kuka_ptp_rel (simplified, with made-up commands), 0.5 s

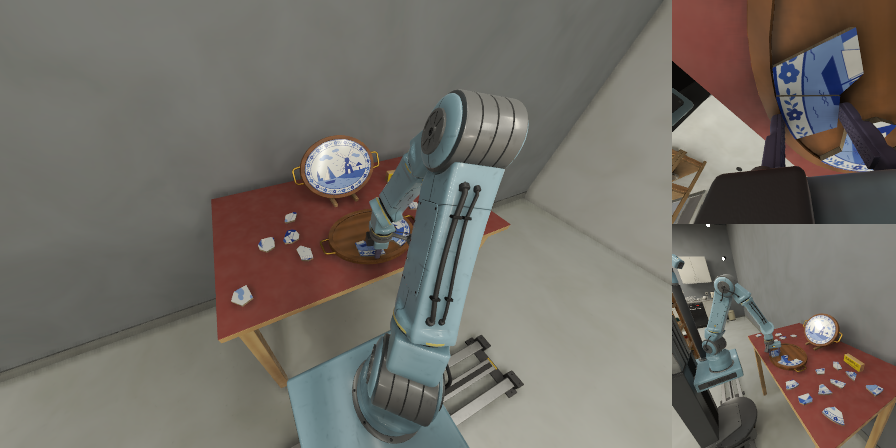R joints 42 24 20 132 -26 30 -85, 391 -159 35, 1 0 -100, 94 -33 1, 54. Torso joints 473. Base. Camera 15 152 625, 66 -29 -69, -40 -92 0

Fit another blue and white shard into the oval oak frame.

PTP_REL {A1 0.38, A2 -0.54, A3 0.44, A4 -0.04, A5 0.20, A6 0.68, A7 -0.54}
GRIP(68.8)
